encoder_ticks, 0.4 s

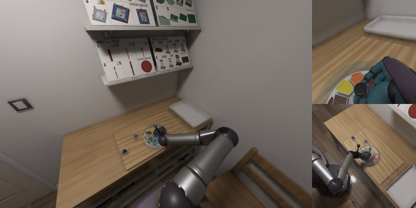R joints 82 80 61 121 17 -55 -17, 535 -205 95, 66 24 -71, 35 -94 0, 13, tips 16 27 124, 15 63 125, 7 45 63, -10 43 56, -22 42 51. Torso joints 729. Base. Camera 17 107 831, 69 -41 -59, -51 -86 0
2975,2958,2744,3424,2240,1428,1854,13,16,27,124,15,63,125,7,45,63,-10,43,56,-22,42,51,729,0,0,2048

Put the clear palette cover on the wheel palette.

2970,2974,2730,3416,2220,1423,1858,0,18,45,119,18,46,119,6,45,63,-11,43,56,-22,42,50,730,0,0,2048
